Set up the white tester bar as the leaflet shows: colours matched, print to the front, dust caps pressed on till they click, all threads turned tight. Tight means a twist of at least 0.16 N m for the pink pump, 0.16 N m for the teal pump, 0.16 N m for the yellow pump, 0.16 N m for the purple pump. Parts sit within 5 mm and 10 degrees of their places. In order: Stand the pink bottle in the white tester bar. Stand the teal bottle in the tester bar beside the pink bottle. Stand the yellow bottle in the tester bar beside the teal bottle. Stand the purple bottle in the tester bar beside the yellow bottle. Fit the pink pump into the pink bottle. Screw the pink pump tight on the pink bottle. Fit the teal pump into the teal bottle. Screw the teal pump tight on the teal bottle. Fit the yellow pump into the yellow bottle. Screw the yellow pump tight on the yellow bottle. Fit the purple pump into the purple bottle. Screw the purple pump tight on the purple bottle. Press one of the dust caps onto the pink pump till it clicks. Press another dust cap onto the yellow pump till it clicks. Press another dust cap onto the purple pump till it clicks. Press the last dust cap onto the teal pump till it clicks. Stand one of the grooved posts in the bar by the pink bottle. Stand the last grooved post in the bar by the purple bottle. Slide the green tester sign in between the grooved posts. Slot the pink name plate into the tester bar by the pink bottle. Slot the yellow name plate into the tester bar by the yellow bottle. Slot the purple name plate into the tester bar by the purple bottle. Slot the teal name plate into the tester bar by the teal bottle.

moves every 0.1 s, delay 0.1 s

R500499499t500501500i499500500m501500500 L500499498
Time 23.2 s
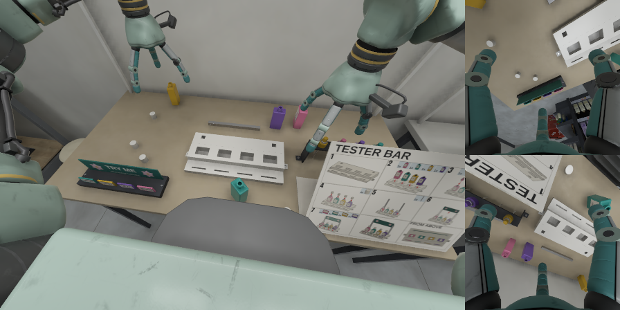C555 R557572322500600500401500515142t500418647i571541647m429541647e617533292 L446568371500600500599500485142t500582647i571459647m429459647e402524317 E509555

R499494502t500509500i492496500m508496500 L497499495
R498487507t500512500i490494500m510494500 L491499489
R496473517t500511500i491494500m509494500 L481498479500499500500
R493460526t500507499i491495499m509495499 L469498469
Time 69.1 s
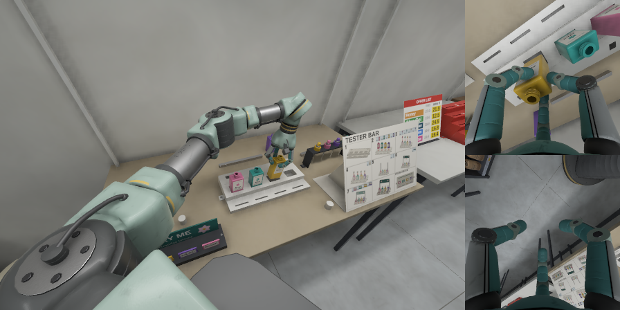C539 R639566223500600500452500588058t500463646i532519646m468519647e628537161 L545614378487599497406486467028t500516644i523490645m477490645e489558349 E536539

L492501496502500493500m534504482
L489502496502500491500
L490501496502500491500
L493500497501500493500
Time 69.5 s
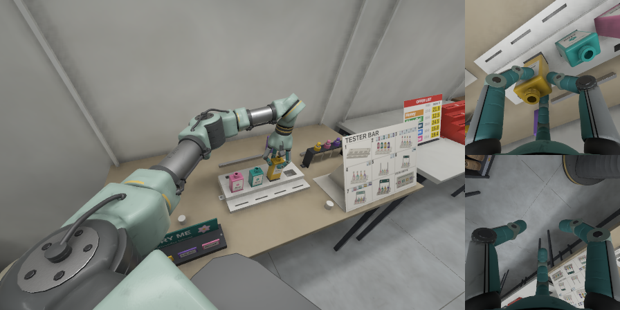C539 R639566223500600500452500588058t500463646i532519646m468519647e628537161 L543614377495600500406495467028t500516644i523490645m477490645e482561351 E536539

hold
hold
Lt500500499
hold
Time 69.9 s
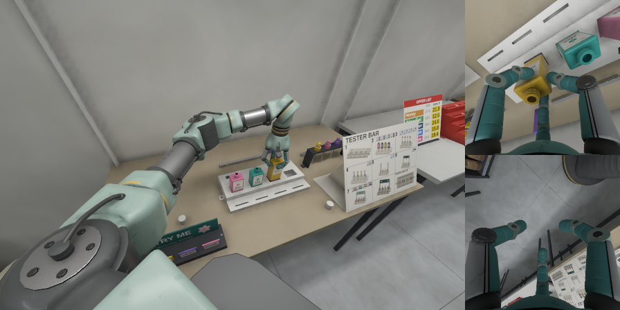C539 R639566223500600500452500588058t500463646i532519646m468519647e628537161 L543615377499600500406499467028t500516644i523490645m477490645e477563352 E536539

Lt500499500
L498500499t500500501
L499501499
L499504499
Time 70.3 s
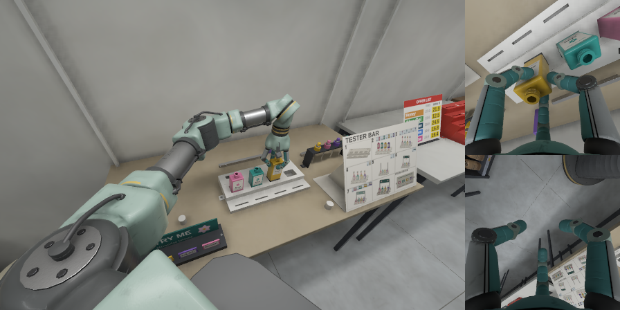C539 R639566223500600500452500588058t500463646i532519646m468519647e628537161 L543615377499600500406499467028t500516644i523490645m477490645e477563352 E536539

L499506500t500486492i473513485m527513485
L499511500
L499514500t500488493
L498516499m528511485
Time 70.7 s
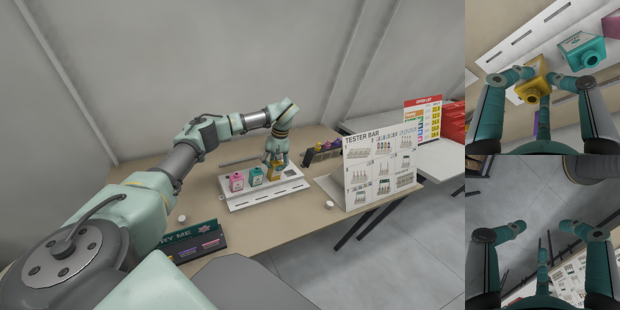C539 R639566223500600500452500588058t500463646i532519646m468519647e628537161 L543618377499600500405499467027t500515643i523491645m477492645e477565352 E536539

L498514499i472511485m528510485
L498509499
hold
hold
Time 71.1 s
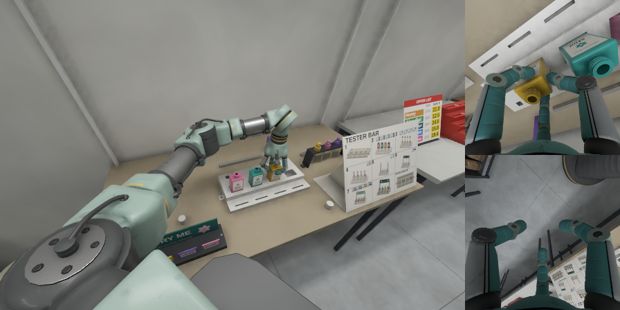C539 R639566223500600500452500588058t500463646i532519646m468519647e628537161 L543623377499600500406499467027t500515643i523491645m477492645e477569352 E536539

Lt500491495i478509490m521508490
Lt500497498i492503497m508503497
Lt500501500i501500500m499500500
Lt500502500i502499500m499499500
Lt500503500i502498500m498498500
Lt500504500i503498500m497498500
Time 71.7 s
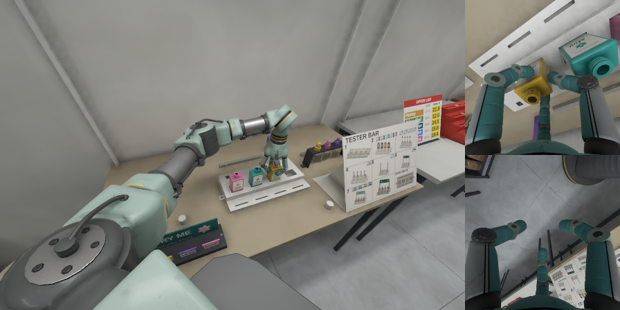C539 R639566224500600500452500588058t500463646i532519646m468519647e628537161 L543623377499600500406499467031t500517644i525491645m475491645e477569352 E536539

Lt500515502i509491501m490491501
Lt500515502i507492501m493492501
Lt500512502i504495501m496494501
Lt500507501i500498500
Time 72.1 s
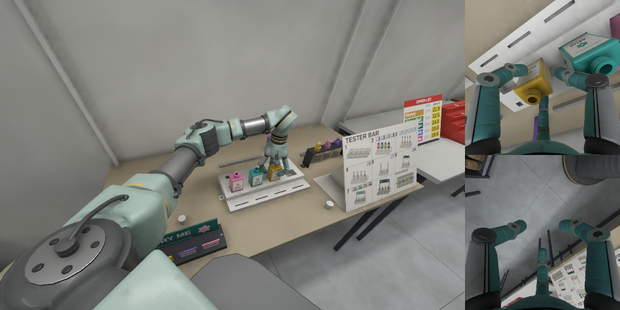C539 R639566223500600500452500588058t500463646i532519646m468519647e628537161 L543623377499600500405499467053t500531645i532483646m468483646e477569352 E536539

Lt500506501
Lt500505501
hold
Lt500504501
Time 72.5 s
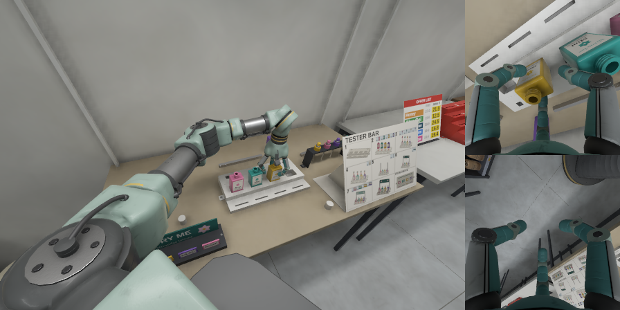C539 R639566223500600500452500588058t500463646i532519646m468519647e628537161 L543623377499600500405499467058t500537646i532482646m467482647e477569352 E536539

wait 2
L497494500
L497486500
L497471500
L498457499t500499500
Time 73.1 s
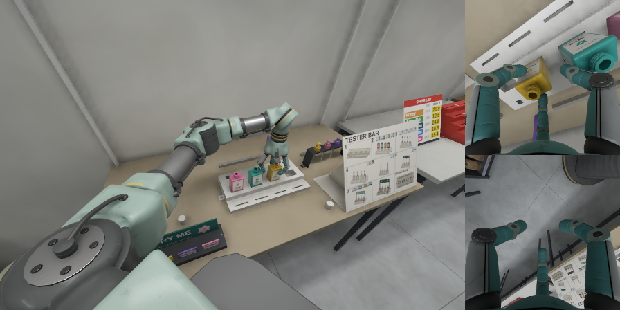C539 R639566223500600500452500588058t500463646i532519646m468519647e628537161 L542620377499600500406499467059t500539647i532482646m467482647e477568352 E536539

L499444499500502500500
L498438499500504500500t500498499
L496442499500505500500
L493451498500505500500t500499500
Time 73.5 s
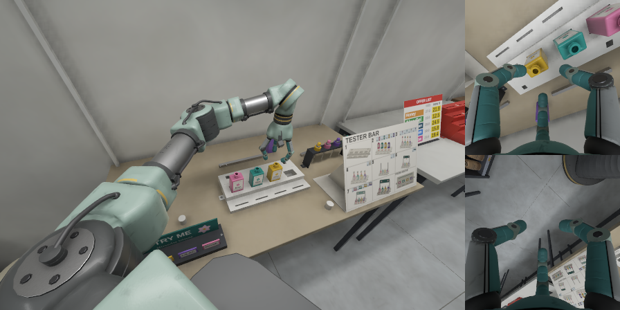C539 R639566223500600500452500588058t500463646i532519646m468519647e628537161 L542600377499600500405499470058t500538647i532482646m467482647e477556353 E536539

L489459498500504500500
L486463497500504500500
L481467496500504500500
L477470495500505500500
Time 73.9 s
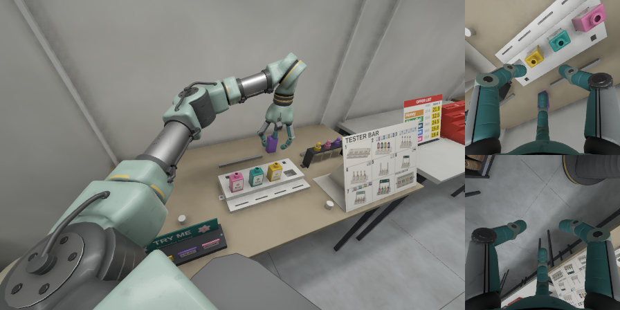C539 R639566223500600500452500588058t500463646i532519646m468519647e628537161 L539585376499600501403499476058t500537647i532482646m467482647e475544352 E536539

L472474494500505500500
L469477493499505500500
L464481493499506500500
L460485492499506500500
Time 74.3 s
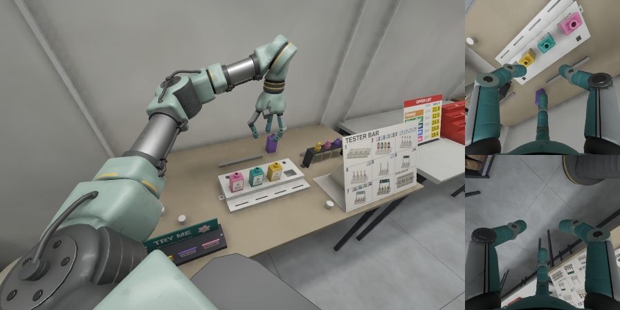C539 R639566223500600500452500588058t500463646i532519646m468519647e628537161 L529576374499600501402500482058t500537647i532482646m467482647e466538353 E536539

L454490491500507500500
L448494489500508500500
L440497487500509500500
L433498486499510500500
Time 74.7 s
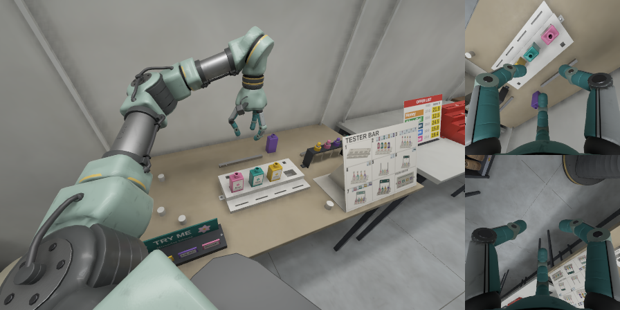C539 R639566223500600500452500588058t500463646i532519646m468519647e628537161 L512573370500600501400500492058t500537647i532482646m467482647e450536352 E536539

L429498485499510500500
L428499485499510500500
L428499485499510500500
L429500485499510501500
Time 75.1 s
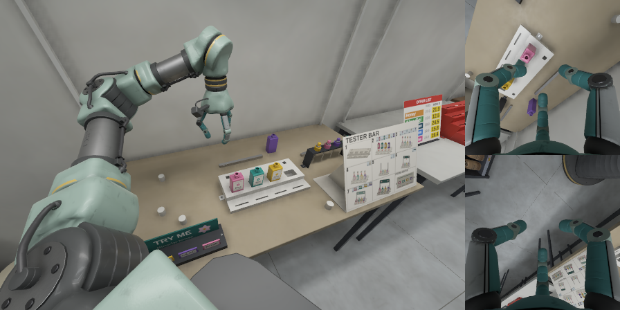C539 R639566224500600500452500588058t500463646i532519646m468519647e628537161 L486573365500600501400500504058t500537647i532482646m467482647e426538346 E536539

L430499484499509501500
L434500485500507501500
L446502488500505500500
L461505491500504501500
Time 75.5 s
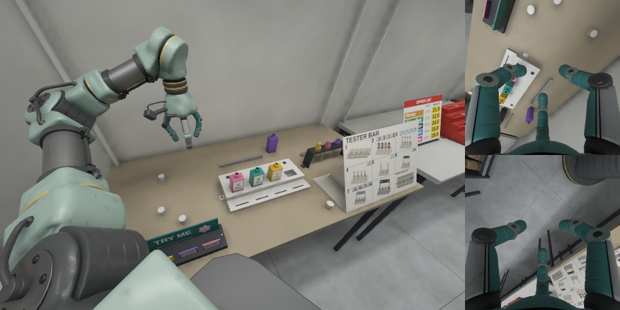C539 R639565224500600500452500588058t500463646i532519646m468519647e628537161 L461573360500600500401500515058t500537647i532482646m467482647e404541335 E536539

L478511495
L491514498499502501500
L498511499
hold
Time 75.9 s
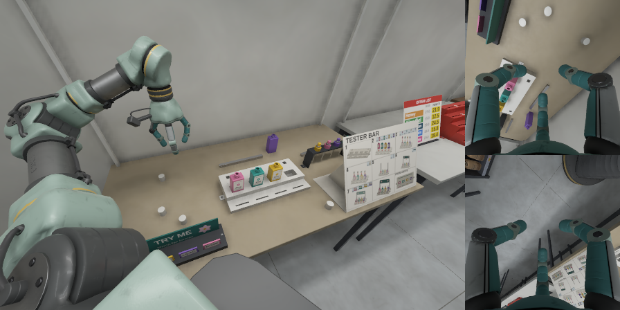C539 R639565224500600500452500588058t500463646i532519646m468519647e629537161 L454577358500600500402500519058t500537647i532482646m467482647e397546329 E536539

hold
hold
L499499499
hold
B502498505
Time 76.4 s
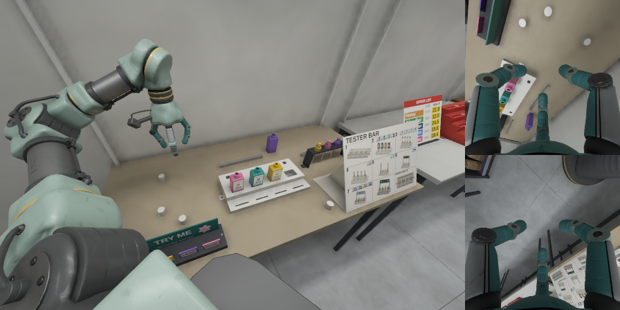C539 R639565224500600500452500588058t500463646i532519646m468519647e629537161 L454578358500600499402500519058t500537647i532482646m467482647e396546329 E536539

B504495514
B507491525
B511488534
B514484544
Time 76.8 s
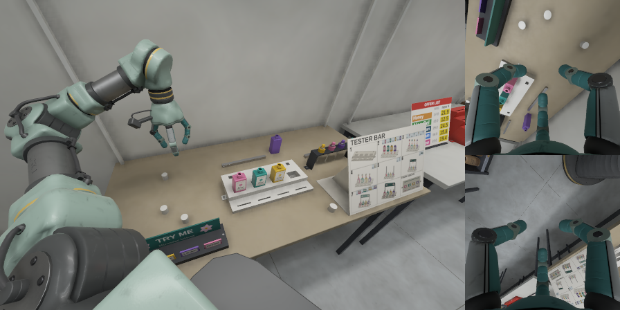C539 R639565224500600500452500588058t500463646i532519646m468519647e629537161 L454578358500600499402500519058t500537647i532482646m467482647e397546329 E536539

B517481552
B519478560
B522477567
B524475573
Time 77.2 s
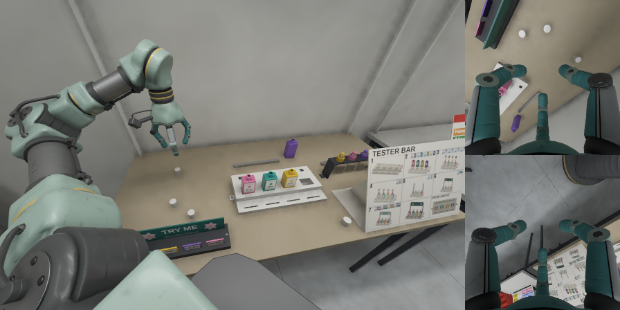C539 R639565224500600500452500588058t500463646i532519646m468519647e632537165 L454578359500600499402500519058t500537647i532482646m467482647e396546327 E536539

B526473578
B526472581
B527472583
B527471583
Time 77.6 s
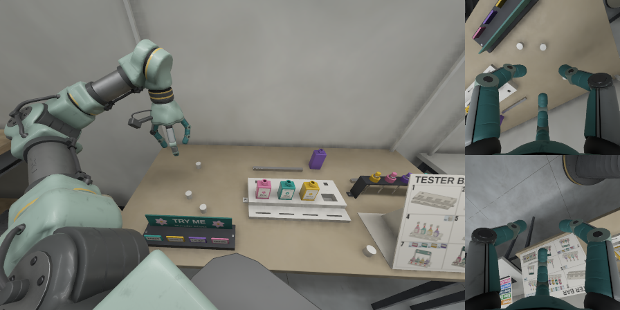C539 R639566224500600500452500588058t500463646i532519646m468519647e629537162 L454578359500600499402500519058t500537647i532482646m467482647e396546329 E536539

B527471583
B527472581
B526474577
B524475572
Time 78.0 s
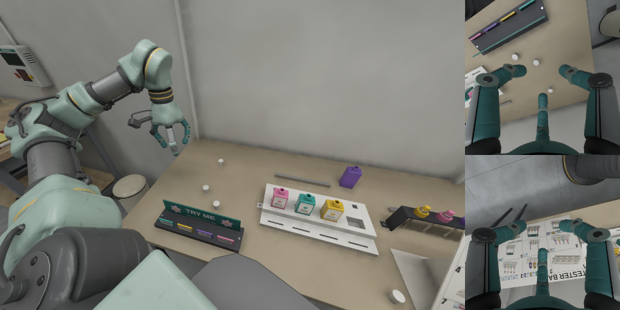C539 R639566224500600500452500588058t500463646i532519646m468519647e628537162 L454578358500600499402500519058t500537647i532482646m467482647e396547329 E536539

B521477566
B519479560
B516482552
B514485543
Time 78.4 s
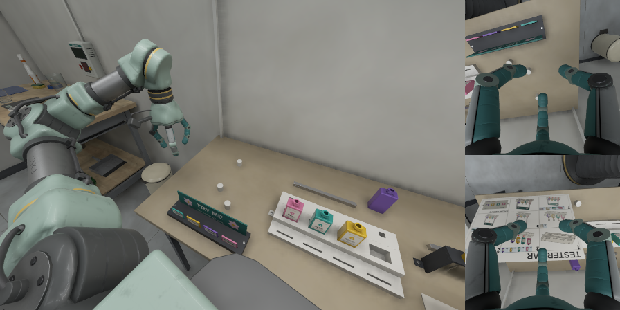C539 R639566224499600500452500588058t500463646i532519646m468519647e628537161 L453578358500600499402500519058t500537647i532482646m467482647e396547328 E536539

B511488533
B507491524
B504495514
hold
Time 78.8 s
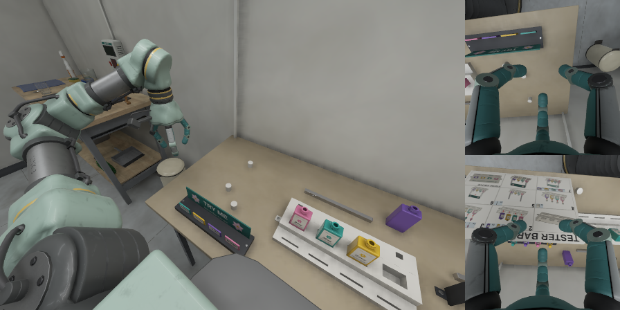C539 R639566224499600500452500588058t500463646i532519646m468519647e628537161 L453578358500600499402500519058t500537647i532482646m467482647e395547328 E536539

hold
hold
hold
hold
